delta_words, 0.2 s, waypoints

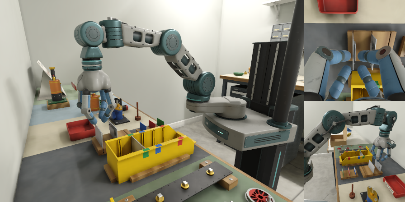R -186 212 543, 0 100 -1, 97 -1 -23, 27, tips 0 -23 157, 23 0 157, 0 23 157, -23 0 157. Base. Camera 1188, 0 28 96, 100 1 0

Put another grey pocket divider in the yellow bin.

R down 3 tipaway 0 close 1t500500500i500500500m500500500r500500500 B500500500
